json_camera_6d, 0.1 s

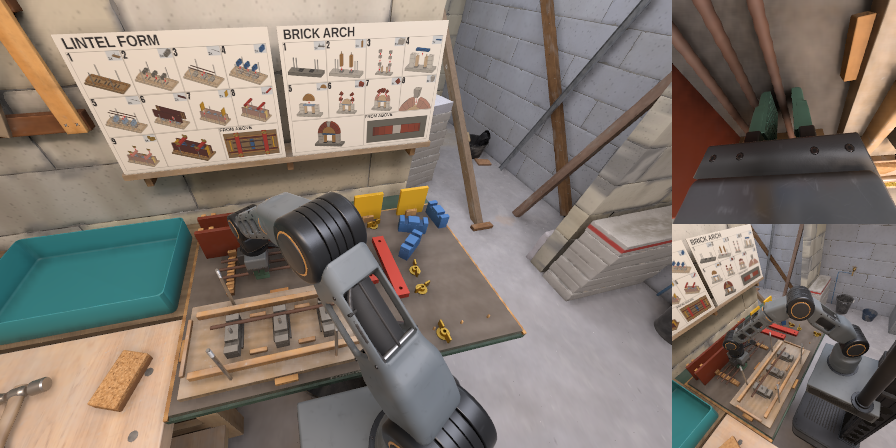R -209 132 779, 0 72 69, 21 68 -70, 21. Base. Head -12 44. Camera 677, 0 -72 -69
{"arm": {"position": [-0.209, 0.132, 0.779], "rotation": [0.978, -0.147, 0.150, 0.210, 0.678, -0.704], "gripper": 0.021}, "base": [0.000, 0.000, 0.000], "head": [-0.209, 0.767]}

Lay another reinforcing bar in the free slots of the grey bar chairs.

{"arm": {"position": [-0.209, 0.132, 0.779], "rotation": [0.978, -0.147, 0.150, 0.210, 0.678, -0.704], "gripper": 0.000}, "base": [0.000, 0.000, 0.000], "head": [-0.208, 0.766]}
